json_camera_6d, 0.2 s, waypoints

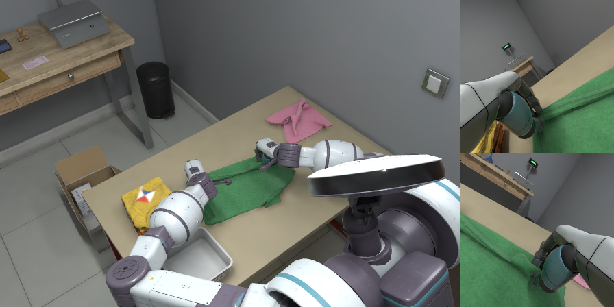R 135 34 1757, -5 52 86, -39 -80 46, 15, tips 21 39 153, 30 74 155, 6 75 154. L -137 109 1708, -8 43 90, 39 84 -37, 12, tips 21 -42 153, 29 -74 155, 6 -74 154. Base. Camera 1307, -5 -71 -70
{"right": {"position": [0.135, 0.034, 1.757], "rotation": [-0.921, 0.305, -0.243, -0.386, -0.801, 0.458], "gripper": 0.015, "thumb": [0.021, 0.039, 0.153], "index": [0.030, 0.074, 0.155], "middle": [0.006, 0.075, 0.154]}, "left": {"position": [-0.137, 0.109, 1.708], "rotation": [0.917, -0.320, 0.238, 0.390, 0.842, -0.372], "gripper": 0.012, "thumb": [0.021, -0.042, 0.153], "index": [0.029, -0.074, 0.155], "middle": [0.006, -0.074, 0.154]}, "base": [0.000, 0.000, 0.000]}

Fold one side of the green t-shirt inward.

{"right": {"position": [0.138, 0.038, 1.751], "rotation": [-0.921, 0.308, -0.240, -0.390, -0.748, 0.538], "gripper": 0.040, "thumb": [0.021, 0.027, 0.153], "index": [0.030, 0.088, 0.154], "middle": [0.006, 0.088, 0.154]}, "left": {"position": [-0.135, 0.111, 1.701], "rotation": [0.916, -0.321, 0.239, 0.399, 0.772, -0.494], "gripper": 0.037, "thumb": [0.021, -0.030, 0.153], "index": [0.031, -0.087, 0.154], "middle": [0.006, -0.086, 0.154]}, "base": [0.000, 0.000, 0.000]}
